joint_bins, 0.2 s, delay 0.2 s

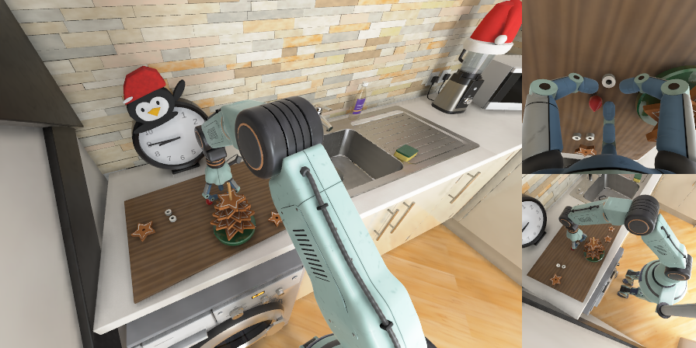R joints -4 38 79 -1 57 -161, 574 37 951, -1 0 -100, -97 25 1, 32, tips 0 -24 133, 21 12 133, -21 12 132. Torso joints 282. Base. Camera 45 170 1539, 64 -36 -68, -49 -87 0

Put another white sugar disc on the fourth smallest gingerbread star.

128 131 129 128 124 128 58 128 128 128 128 128 128 128 128 128 128 128 128 128
